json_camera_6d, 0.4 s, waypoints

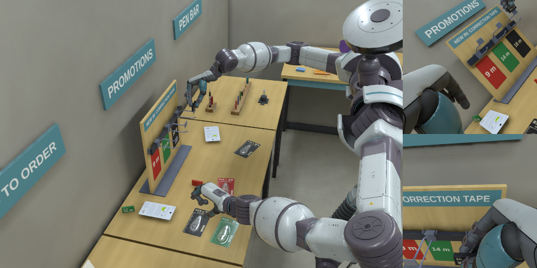R -35 -144 1763, -18 98 4, -89 -18 43, 5, tips 21 44 154, 34 66 155, 9 72 154. L -3 269 1411, -45 54 70, 59 78 -22, 40, tips 21 -16 153, 22 -100 154, 9 -54 93. Base. Camera 1183, -4 -83 -56
{"right": {"position": [-0.035, -0.144, 1.763], "rotation": [-0.428, -0.039, -0.903, -0.886, -0.182, 0.427], "gripper": 0.005, "thumb": [0.021, 0.044, 0.154], "index": [0.034, 0.066, 0.155], "middle": [0.009, 0.072, 0.154]}, "left": {"position": [-0.003, 0.269, 1.411], "rotation": [0.671, -0.312, 0.673, 0.586, 0.779, -0.223], "gripper": 0.040, "thumb": [0.021, -0.016, 0.153], "index": [0.022, -0.100, 0.154], "middle": [0.009, -0.054, 0.093]}, "base": [0.000, 0.000, 0.000]}

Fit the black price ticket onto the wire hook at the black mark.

{"right": {"position": [-0.034, -0.133, 1.771], "rotation": [-0.430, -0.039, -0.902, -0.885, -0.182, 0.429], "gripper": 0.000, "thumb": [0.022, 0.051, 0.152], "index": [0.033, 0.062, 0.153], "middle": [0.009, 0.071, 0.154]}, "left": {"position": [-0.002, 0.269, 1.411], "rotation": [0.671, -0.312, 0.673, 0.586, 0.779, -0.223], "gripper": 0.040, "thumb": [0.022, -0.016, 0.154], "index": [0.022, -0.100, 0.154], "middle": [0.009, -0.054, 0.093]}, "base": [0.000, 0.000, 0.000]}
